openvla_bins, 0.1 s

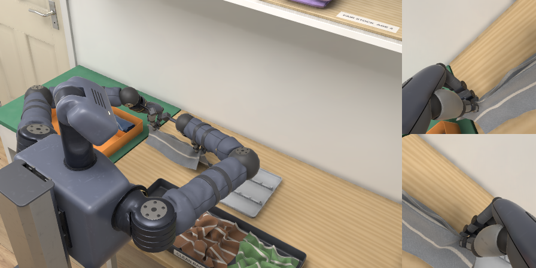R -10 55 1692, -3 76 65, 56 -52 64, 0, tips 15 39 126, 21 50 126, 3 49 125, -13 47 122, -28 49 109. L -182 -30 1784, -1 76 65, -66 48 -57, 0, tips 16 -40 126, 22 -53 126, 8 -51 127, -12 -47 121, -28 -49 109. Camera 1183, 5 -78 -62

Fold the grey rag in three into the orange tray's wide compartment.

129 124 125 128 128 128 0 128 128 128 128 128 128 128 128 128 128 128 128 128 128 128 129 124 125 128 127 127 0 128 128 128 128 128 128 128 128 128 128 128 128 128 128 128
